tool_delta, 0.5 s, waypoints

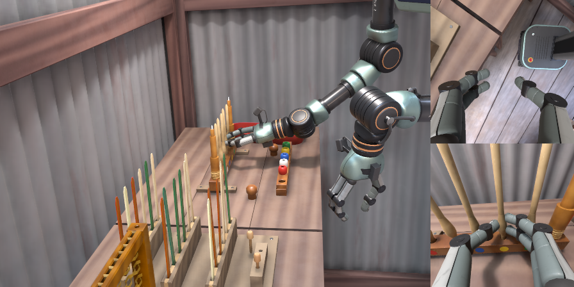R 5 535 1445, -95 25 18, 19 1 98, 7, tips 0 -12 145, 12 11 146, -12 12 147. L 255 506 918, -8 97 21, 94 1 35, 41, tips 0 30 146, 12 -28 147, -12 -28 146. Base. Camera 613, -2 35 94, 100 7 0

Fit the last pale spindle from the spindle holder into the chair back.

R500500499500500500509t500495500i500505500m500505500 L502498501500500500501t500500500i500500500m500500500 B500500500
